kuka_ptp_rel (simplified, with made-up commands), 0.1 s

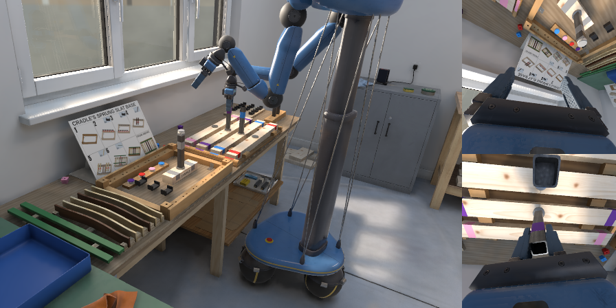R joints -35 31 61 0 -91 5, 517 94 176, 0 0 -100, -50 87 0, 30. L joints 40 1 140 0 -106 0, 386 475 401, 44 38 -82, -65 76 0, 94. Torso joints 829. Base. Camera -824 1576 790, 60 -68 -41, -73 -68 7

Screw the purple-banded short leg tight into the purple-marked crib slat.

R: PTP_REL {A1 -0.01, A2 -0.08, A3 0.13, A4 -0.04, A5 0.01, A6 12.32}
R: GRIP(0.0)
